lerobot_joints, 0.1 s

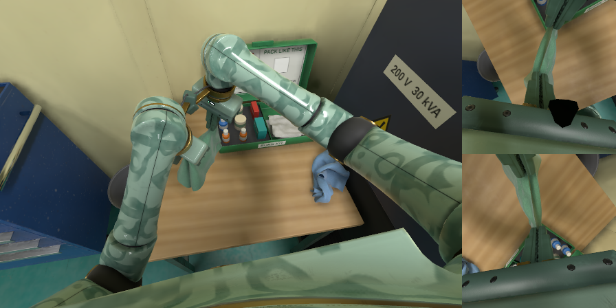R joints 56 13 -52 90 95 -126 -39, 489 -39 258, 11 17 -98, 64 74 20, 2. L joints 21 -8 -33 117 52 -144 46, 421 25 255, 42 -12 -90, -64 -74 -20, 3. Torso joints 442. Base. Head -11 56. Camera 105 -14 687, 55 -11 -83, -20 -98 0
{"right_j1.pos": 55.5, "right_j2.pos": 12.9, "right_j3.pos": -51.8, "right_j4.pos": 90.0, "right_j5.pos": 94.7, "right_j6.pos": -125.7, "right_j7.pos": -38.6, "right_grip.pos": 2, "left_j1.pos": 20.7, "left_j2.pos": -7.9, "left_j3.pos": -33.2, "left_j4.pos": 116.6, "left_j5.pos": 52.2, "left_j6.pos": -144.2, "left_j7.pos": 45.7, "left_grip.pos": 2, "t1.pos": 442.2, "forward.pos": 0.0, "left.pos": 0.0, "turn_left.pos": 0.0, "pan.pos": -11.4, "tilt.pos": 56.2}

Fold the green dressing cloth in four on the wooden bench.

{"right_j1.pos": 56.2, "right_j2.pos": 13.5, "right_j3.pos": -51.8, "right_j4.pos": 90.6, "right_j5.pos": 95.1, "right_j6.pos": -126.1, "right_j7.pos": -36.3, "right_grip.pos": 4, "left_j1.pos": 21.4, "left_j2.pos": -8.1, "left_j3.pos": -33.0, "left_j4.pos": 116.5, "left_j5.pos": 53.1, "left_j6.pos": -145.0, "left_j7.pos": 44.5, "left_grip.pos": 5, "t1.pos": 442.2, "forward.pos": 0.0, "left.pos": 0.0, "turn_left.pos": 0.0, "pan.pos": -11.3, "tilt.pos": 56.2}
